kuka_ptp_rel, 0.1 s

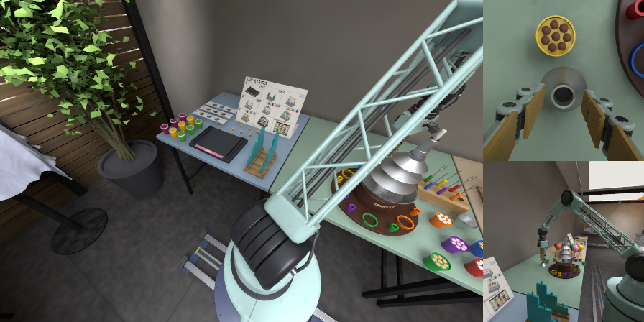R joints 114 46 87 0 47 -76, -322 -797 828, 0 0 -100, 61 80 0, 57. Torso joints 14. Base. Camera 21 142 1443, 35 -59 -73, -86 -51 0

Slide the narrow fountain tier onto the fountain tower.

PTP_REL {A1 -0.04, A2 0.16, A3 0.10, A4 0.00, A5 -0.26, A6 0.04}
